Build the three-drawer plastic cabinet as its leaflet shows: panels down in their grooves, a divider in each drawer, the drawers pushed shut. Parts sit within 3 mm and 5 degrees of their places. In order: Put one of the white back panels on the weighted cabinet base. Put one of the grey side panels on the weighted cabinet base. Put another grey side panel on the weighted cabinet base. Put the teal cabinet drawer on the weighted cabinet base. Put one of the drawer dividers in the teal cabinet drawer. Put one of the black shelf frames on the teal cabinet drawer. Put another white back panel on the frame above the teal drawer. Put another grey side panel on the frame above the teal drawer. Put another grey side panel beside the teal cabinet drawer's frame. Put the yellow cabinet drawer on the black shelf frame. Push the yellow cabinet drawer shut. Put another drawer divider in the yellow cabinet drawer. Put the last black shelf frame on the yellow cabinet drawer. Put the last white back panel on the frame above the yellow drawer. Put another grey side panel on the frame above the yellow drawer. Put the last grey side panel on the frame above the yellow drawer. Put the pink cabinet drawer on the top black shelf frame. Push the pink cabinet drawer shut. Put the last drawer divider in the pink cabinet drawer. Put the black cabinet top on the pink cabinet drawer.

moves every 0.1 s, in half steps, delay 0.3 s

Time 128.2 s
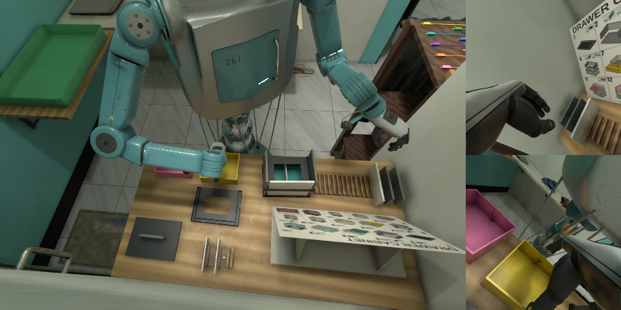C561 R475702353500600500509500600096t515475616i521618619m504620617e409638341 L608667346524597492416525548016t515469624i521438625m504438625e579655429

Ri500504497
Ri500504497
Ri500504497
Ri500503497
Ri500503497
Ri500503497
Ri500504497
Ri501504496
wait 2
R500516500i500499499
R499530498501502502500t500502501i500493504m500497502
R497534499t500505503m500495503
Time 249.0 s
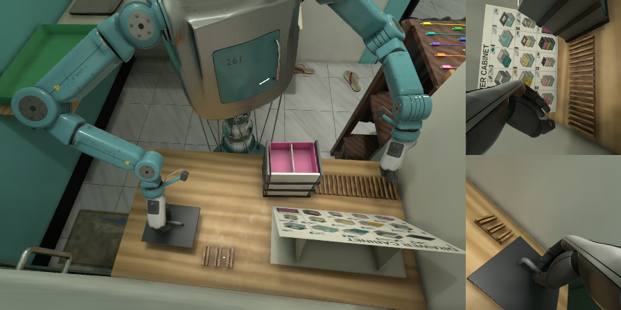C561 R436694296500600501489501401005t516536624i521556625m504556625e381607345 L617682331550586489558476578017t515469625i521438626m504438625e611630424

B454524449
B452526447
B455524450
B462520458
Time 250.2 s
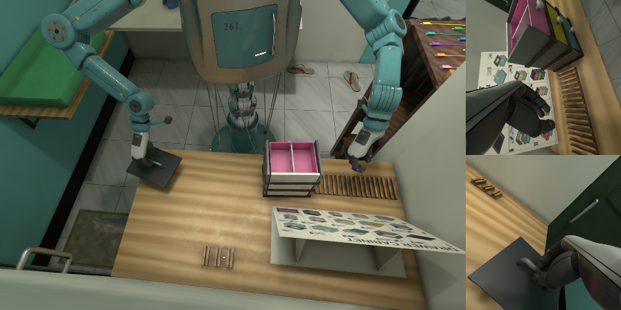C561 R412694352500600501463501407005t516536624i521556625m504556625e371607413 L596682339546586477576476561017t515469625i521438626m504438625e614630430

R519492498
R540480496500498500500
R563466492501494502500
R577456489501494502500
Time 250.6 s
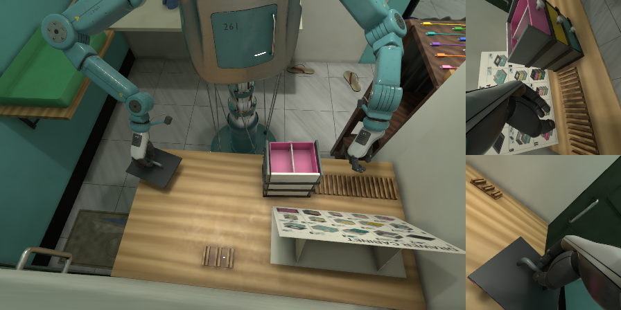C561 R412694352500600501463501407005t516536624i521556625m504556625e371607413 L596682339546586477576476561017t515469625i521438626m504438625e614630430

R587448487501492502500
R591442487503492501500
R594440483503492501500
R594442483502490499500e550528443
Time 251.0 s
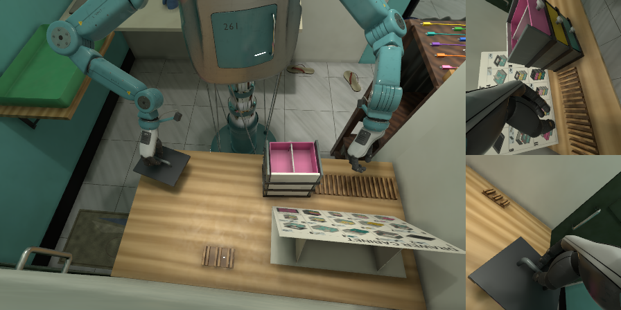C561 R424688351500600501466501406005t516536624i521556625m504555625e374612409 L596682339546586477576476561017t515469625i521438626m504438625e614630430

R594444483501490497500e554522441
R594444483501490497500
R594446483500490496500
R593448482499490494500
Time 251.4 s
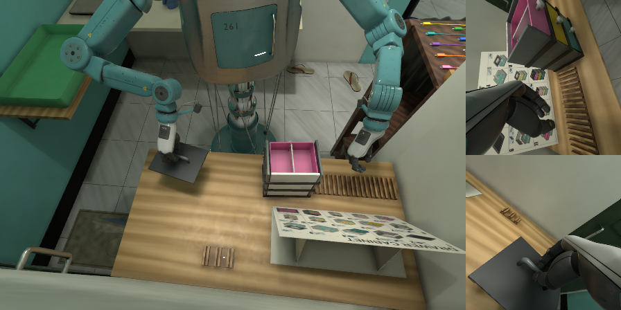C561 R443676348499600502472502404005t516536624i521556625m504555625e383619399 L596682339546586477576476561017t515469625i521438626m504438625e614630430

R595450481500492491500
R598450482500492491500e577500447
R599454484499492494500
R599456485499492494500
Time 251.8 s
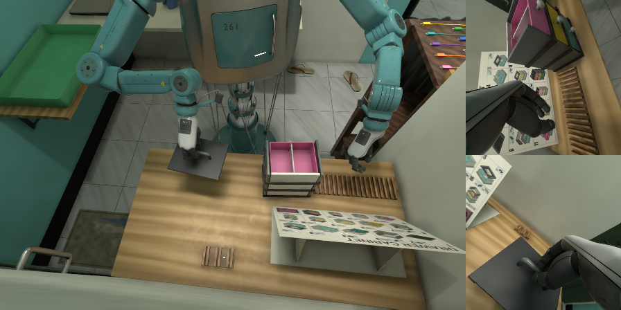C561 R463664344502600502479503402005t516536624i521556625m504555625e397623387 L596682339546586477576476561017t515469625i521438626m504438625e614630430

R599460488500492496500
R598462491498492496500
R602466495497492499500
R606468498497492499500e599478475
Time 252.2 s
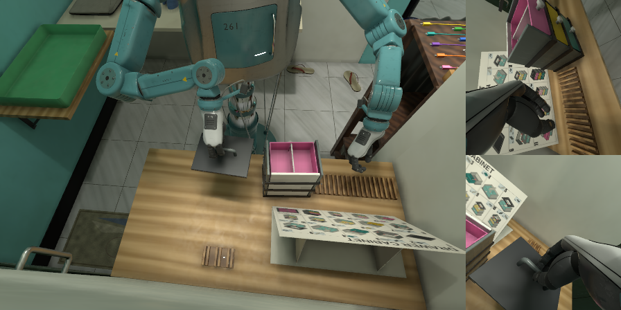C561 R484655340507600503485504401005t516536624i521556625m504555625e414623377 L596682339546586477576476561017t515469625i521438626m504438625e614630430

R606472500496494502500e599460475
R607476502497494504500e597438475
R606482504498494505500e599436485
R601488507498494505500e598452500
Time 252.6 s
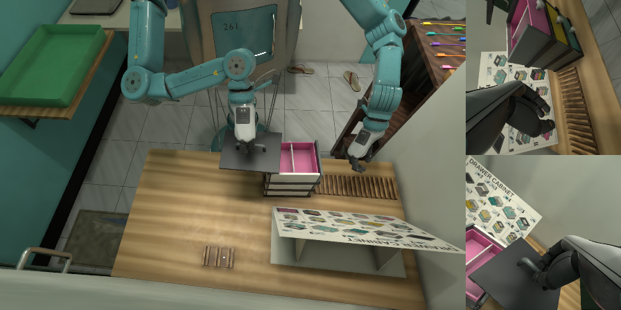C561 R506647339508600502491503400005t516536624i521556625m504555625e435620370 L596682339546586477576476561017t515469625i521438626m504438625e614630430

R586504507498496505500e583464507
R565516506498496505500e561464506
R538524504e535472503
R516526501498498501500e513482500
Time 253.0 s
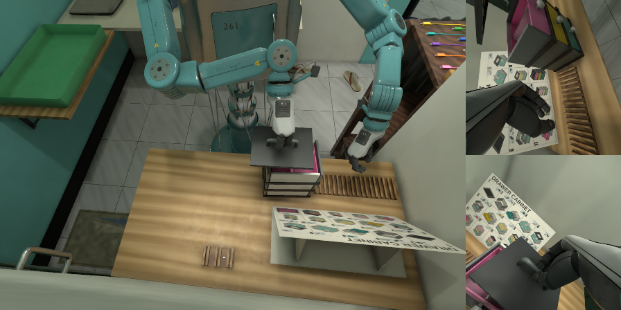C561 R528644339503600501495502400005t516536624i521556625m504555625e456608367 L596682339546586477576476561017t515469625i521438626m504438625e614630430

R504518500e501488497
Re498488496
R500500500
hold
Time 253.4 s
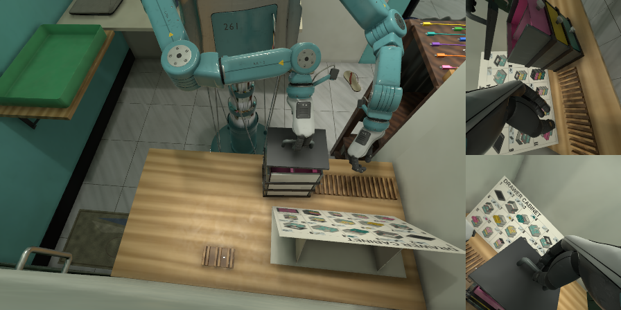C561 R537648340500600500496500400005t516536624i521556625m504555625e465602368 L596682339546586477576476561017t515469625i521438626m504438625e614630430

hold
R500502500
R500506500500498500500
R499510498
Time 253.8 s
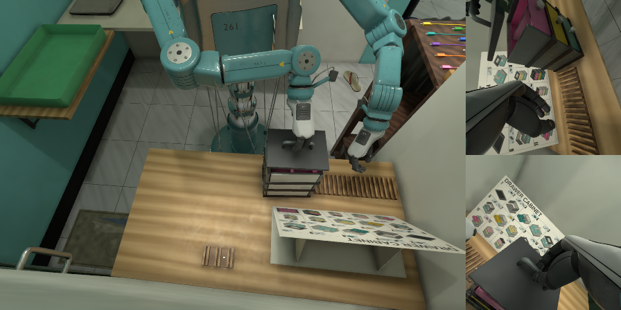C561 R538649340500600500497500400005t516536624i521556625m504555625e465601368 L596682339546586477576476561017t515469625i521438626m504438625e614630430

R497512499500498500500
R497512499499498498500
R499510498499496498500
R499510498
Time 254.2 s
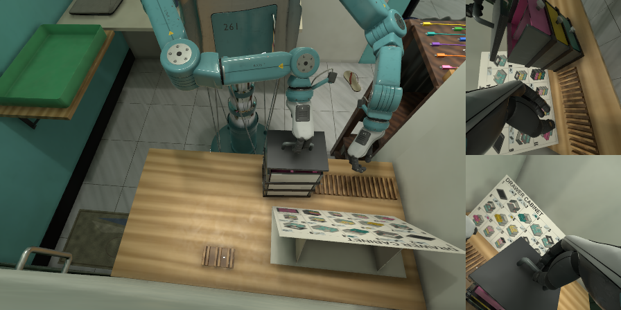C561 R538651340500600500498500400005t516536624i521556625m504555625e464602368 L596682339546586477576476561017t515469625i521438626m504438625e614630430

R499512498500498500500
R500512500498498501500
R500510500498498501500
R500510500500498500500
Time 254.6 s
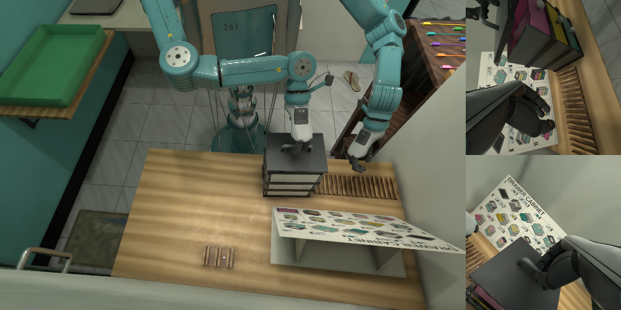C561 R537653339501600500500500400005t516536624i521556625m504555625e463603368 L596682339546586477576476561017t515469625i521438626m504438625e614630430

R497510499500498500500
R497510499
R500510500
R502508499
